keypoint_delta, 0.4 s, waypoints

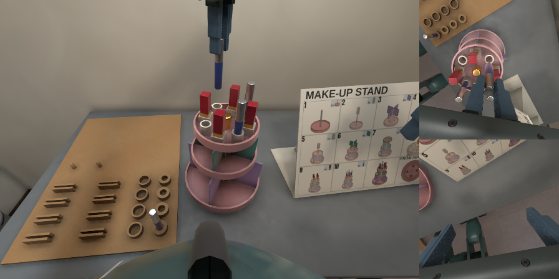R 351 179 191, 1 100 -1, 99 -1 -16, 110. L 18 120 372, 0 100 0, 60 0 80, 15. Base. Camera 498, 0 70 71, 100 0 0

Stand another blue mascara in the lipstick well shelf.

R500500500 L500532501491499488508499512 B500500500
